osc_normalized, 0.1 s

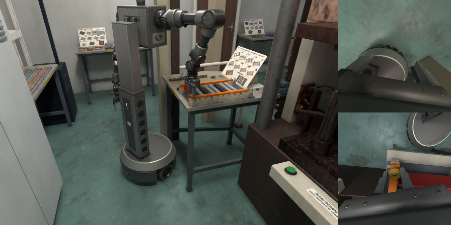R 39 -502 947, 0 0 -100, 19 98 0, 29. L -20 384 562, 0 0 -100, 98 17 0, 110. Base. Camera -1024 -1353 1549, 62 63 -48, 70 -71 -2

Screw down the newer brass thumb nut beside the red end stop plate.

[0.000, -0.002, 0.006, -0.002, 0.002, -0.242, 0.29, 0.000, 0.000, 0.000, 0.000, 0.000, 0.000, -1.00, 0.000, 0.000, 0.000]
